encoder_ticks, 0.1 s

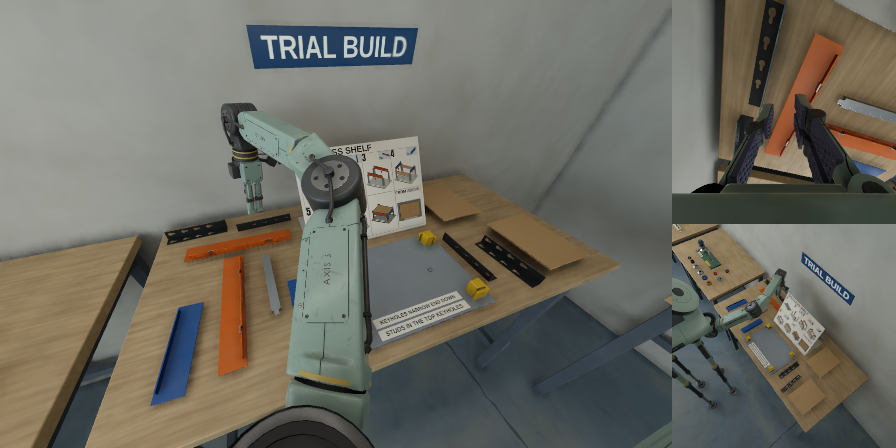R joints 30 112 -98 56 -61 94 98, 865 19 118, -2 11 -99, -95 -32 -2, 26. Torso joints 616. Base. Head -20 39. Camera 236 -29 506, 73 -26 -63, -34 -94 0
2385,3322,928,2688,1356,3113,3162,26,616,0,0,2048,1824,2492

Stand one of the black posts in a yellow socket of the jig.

2335,3310,871,2595,1321,3118,3246,26,615,0,0,2048,1824,2492
